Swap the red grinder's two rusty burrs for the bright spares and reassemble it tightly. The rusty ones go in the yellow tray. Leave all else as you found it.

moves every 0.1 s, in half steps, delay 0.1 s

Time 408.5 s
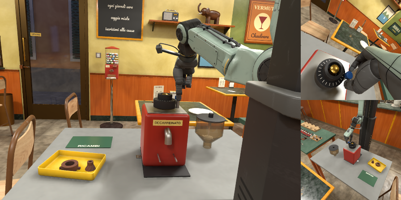C512 R535537451500600499509501600017t519530649i520582650m509551580r487549573e569505346

R501500502501440502500m499501507r500500505
R500500500501440502500m500500503
R500498500500440500500t500502500m500501504r500500502
R502500499500438500500t500506500i500496500m500501502
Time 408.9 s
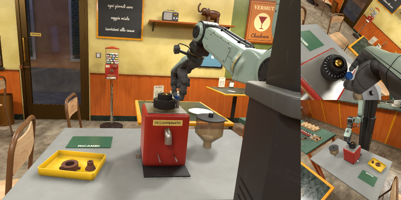C512 R535537451500600500458500591017t519531649i520583650m508552588r487549579e570505346

R501500502501436502500t500509500i500492500
R501500502500444500500t500504500i501490500
R500500500500470500500t500504500i500496500
R500500500t500502499i500500499
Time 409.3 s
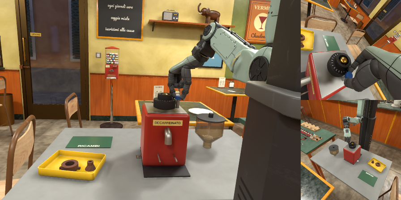C512 R535537451500600500427500569010t520536649i521576650m508552589r487548580e569505352

Rt500508498i501496498m500500498r500500498
R500500500500508500500t500512496i501490497m500500496r500500496
R500500500500532500500t500512496i502488497
R500500500500554500500t500512497m500500496r500500496
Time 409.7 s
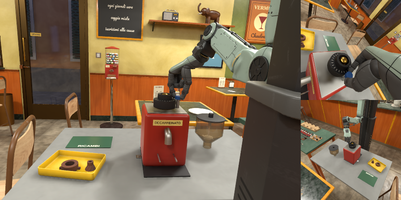C512 R535537451500600500435500576008t520537648i521576649m508553586r487548576e569505350

R500500500500562500500m500500496r500500497
R500498500500562500500t502512497m500500496r500500497
R500500500500562500500m500500496r500501497
R500500500500562500500
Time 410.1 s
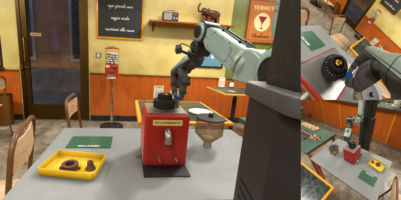C512 R535537451499600500477500597008t519538648i521576649m508553582r487548572e570505344

R500500500499562498500m500500496r500501497
R500500500499562498500
R500500500500562500500m500500497r500501497
R501500502500568500500m500501498
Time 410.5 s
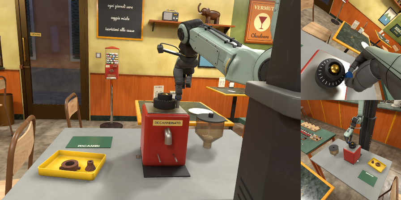C512 R535537451499600500524500597008t519538648i521576649m508553578r487550569e569505347

R500500500499570498500t503511497i501490497
R500498500499552498500t501505499i500495499
R501500502500524500500t499500500i500501500m500499501r500499501
R502500499500504500500
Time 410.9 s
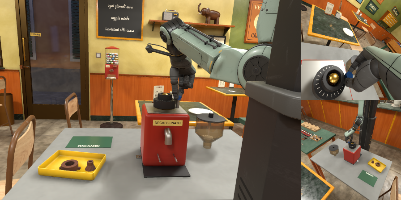C512 R535537451500600500558500582009t519536649i521576650m508554576r487550568e565504353

Rt501500500i500501500
R502500499500480500500t501500500i500501500
R501500502498450501500t500499500i500502500
R500500500500434500500t500497500i500503500
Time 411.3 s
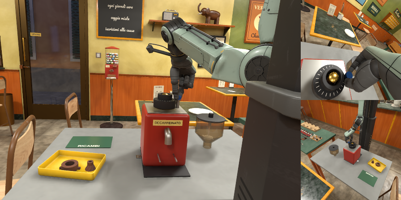C512 R535537451500600500542500591011t520535649i521578650m508553577r487549569e567505350

R502500499502432499500t499497499
R502498499500434500500t500497499i500501500m500500502r500500501
R500498500501438502500t500497500i499500500m500500506r500499506
R498500501501440502500i499501500m500500507r500499507
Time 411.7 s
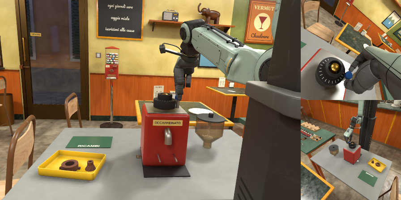C512 R535537451500600500493500600015t519532648i521580650m508553580r487549571e570505344

R500502500501440502500m500500507r500499507
R501500502501440502500t500501500m500500507r500500506
R502500499500438500500t500505500i500496500
R500500500500436500500i501492500
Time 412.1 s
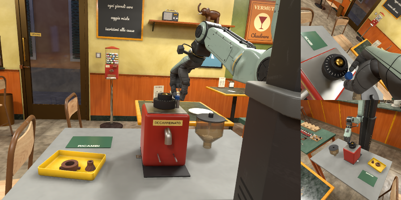C512 R535537451500600500455500589017t519531649i520582650m508552588r487548579e570505345

R501500502500440500500t500505500i501491500
R501500502500464500500t500504500i500496500
R502500499500488500500t500501500i500502500
Rt501504499i501496499r500500499
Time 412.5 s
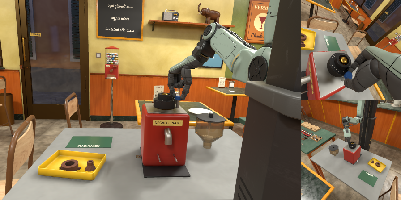C512 R535537451500600501427500568010t519535649i521577650m508552589r487548580e569505352

Rt501508497i502490497m500500497r500500497
Rt501511497i502485496m500500496r500500496
R500500500498500501500
R499500498498514501500m500500496r500500496
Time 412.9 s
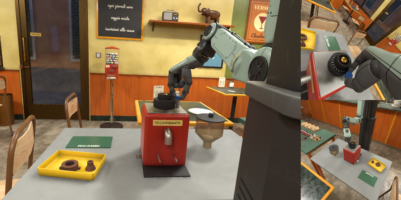C512 R535537451500600500427500568008t520537648i521576650m508553586r487548576e569505352

R499500498500542500500m500500496
R501500497500560500500m500500496r500500497
R501500497500564500500m500500496r500501497
R499500498502562499500
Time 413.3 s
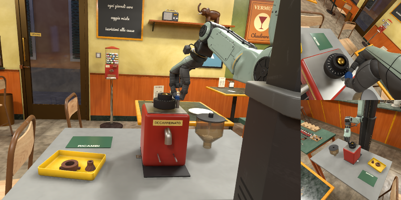C512 R535537451499600499458500591008t519537648i521576650m508553581r487549572e570505346

R500500500502560499500m500500496r500501497
R500500500500562500500
R499500498499562498500m500501497r500501497
R499500498499562498500
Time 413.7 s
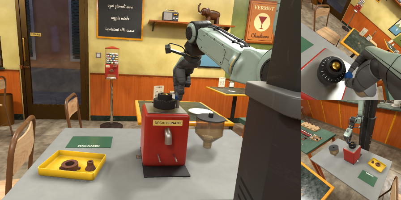C512 R535537451499600500498500600008t519537648i521575650m508553578r487550570e570505344

R500500500500564500500
R500500500500568500500r499502499
R500500500499568498500t502509498i501490497r500501499
R500500500499544498500t501503499i501496499r500500501
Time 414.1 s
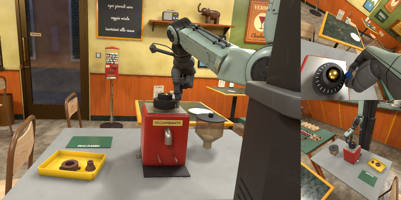C512 R535537451499600500546500589009t519537648i521575650m508554576r486551567e567505349

Rt499500500i500501500r501499501
Rt500499500
R499500498500496500500
R500500500500472500500t500499500i499501500
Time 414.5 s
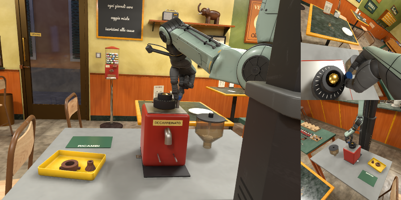C512 R535537451500600500556500583011t519535648i521577650m508554576r487551568e565505353

R500500500500444500500t500498500i499502500
R500500500500432500500t500496500i499504500
R502498499500432500500i500504500m500500501r500499501
R500498500501436502500m500501504r500498504
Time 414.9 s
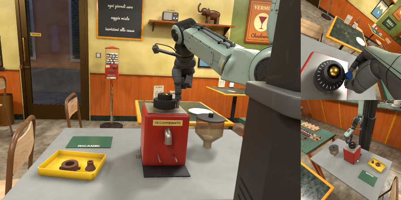C512 R535537451501600499513500599016t518532648i520581650m508554576r487550568e569505346

R500500500501438502500t501499500i500501500m500500507r499499506
R500500500501440502500m500500507r499499507
R500500500501440502500r500499507
R500500500501440502500t500502500i500497500m499499507r500499506
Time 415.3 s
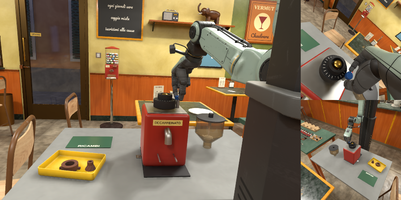C512 R535537451500600500467500595017t519531648i520582650m508554584r486548576e570505345

R501500502500438500500t500506500i500495500
R501498502500436500500t500509500i500494500
R500498500500446500500t500504500i501494500
R497500497500472500500t500498500i501493499
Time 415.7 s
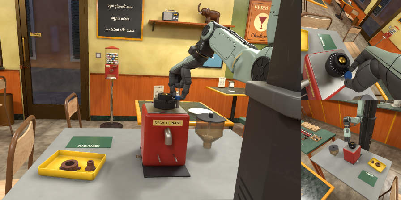C512 R535537451500600500429500571009t519536649i520577651m508553589r487548580e569505351

R499500498500492500500t501502499r500500499
Rt501509498i501492498m500500497r500500497
R502500499498510501500t501513497i502487496m500500496r500500496
R500500500498536501500
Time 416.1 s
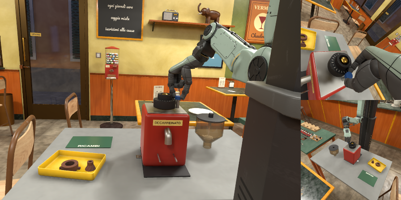C512 R535537451500600500429500570008t520537648i521576650m508553587r487548577e569505352

R499500498500556500500t501512497i502486496m500500496r500500496
R499500498502562499500m500500496
R499500498502562499500r500500497
R500500500500562500500m500500496r500501497
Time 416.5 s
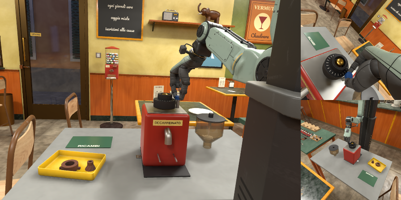C512 R535537451500600500461500592008t518537648i521575650m508553583r487548574e570505346

R500500500500562500500
R500500500500562500500t503512497m500500496r500501497
R500500500499562498500
R499500498499564498500m500500497r500501497
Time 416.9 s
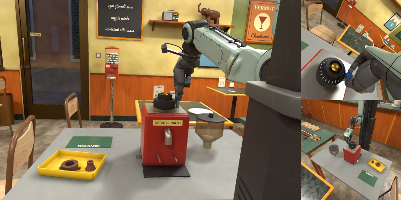C512 R535537451500600500513500599008t519537648i521575650m508553578r487549570e570505346

R500500500500568500500
R500500500500570500500t502511497i502488496m500501498
R500500500499550498500t501505499i501495499m500501500r500500501
Rt499500500i500501500m500500501
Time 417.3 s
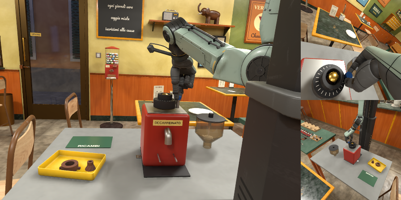C512 R535537451500600500556500583009t519537648i521575650m508554576r486550568e565505353

Rr500499501
R500500500500498500500t500499500i499501500
R500500500500476500500i500501500
R500500500500448500500t501498500i500502500
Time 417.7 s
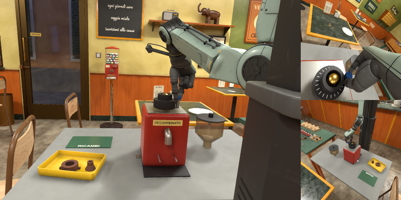C512 R535537451500600500555500584011t519535649i521577651m508553577r486549569e565504353

R502500499500434500500t500495500i499506500m500500502r500500502
R502500499501432502500t500495500i499504500m500498505r500499506
R500500500501436502500t500497500m500497506r500499507
R500500500501438502500m500497505r500499507
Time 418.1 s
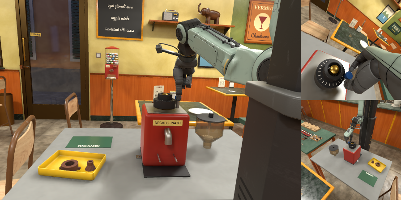C512 R535537451500600499504501600017t519530649i520582651m508551582r487548574e570505345

R500498500501438502500m500499504r500500505
R500498500503440501500
R500500500503440501500t500502500i500496500m500503505
R500500500500438500500t500505500i501493500
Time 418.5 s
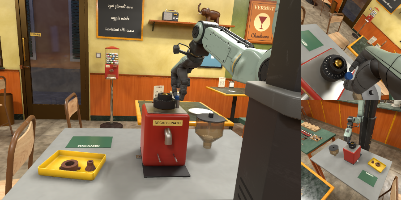C512 R535537451500600500458500591016t519531649i520582651m508550586r487548579e570505345

R501500502500438500500t500505500i501492500
R501500502500442500500t500505500i501493500
R502500499498466501500t500504500i500498499
Rt500501500i501495499
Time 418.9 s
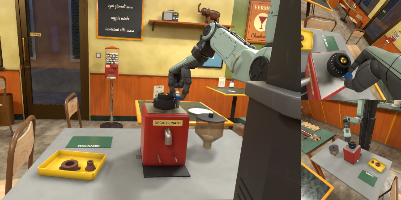C512 R535537451500600501427499569010t520535649i521576651m508553589r487548579e569505352

Rt500505498i501491497m500500499r500500499
R499500498500500500500t500509497i502485496m500500496r500500496
Rt501511496i503483495
R500500500500506500500t501511497m500500496r500500496
